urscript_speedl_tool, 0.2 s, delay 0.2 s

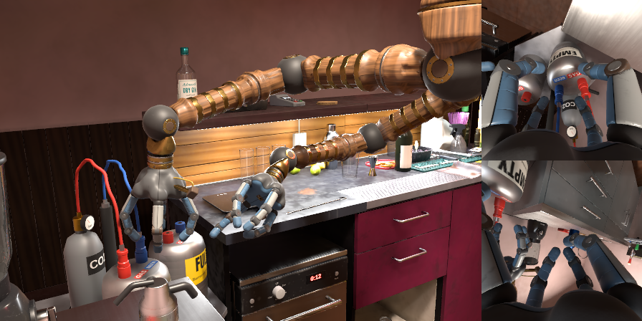R -7 381 973, -44 43 -79, 65 -45 -61, 139, tips 0 -141 158, 18 0 179, 0 18 179, -18 0 179. L -216 382 948, -11 99 8, 12 9 -99, 93, tips 0 56 179, 57 0 179, 0 -57 179, -57 0 179. Base. Camera 720, -1 21 98, 100 4 0

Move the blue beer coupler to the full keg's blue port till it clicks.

speedl(in_tool([-0.007, -0.007, 0.021, 0.00, 0.00, 0.00]), a=5) # right
rq_move(73) # right
set_thumb([0.000, 0.000, 0.000]) # right
set_index([0.000, 0.000, 0.000]) # right
set_middle([0.000, 0.000, 0.000]) # right
set_ring([0.000, 0.000, 0.000]) # right
speedl(in_tool([-0.072, -0.101, 0.104, 0.00, 0.01, 0.02]), a=5) # left
rq_move(154) # left
set_thumb([0.000, -0.017, 0.000]) # left
set_index([-0.016, 0.000, 0.000]) # left
set_middle([0.000, 0.016, 0.000]) # left
set_ring([0.016, 0.000, 0.000]) # left
set_base([0.000, 0.000, 0.00])
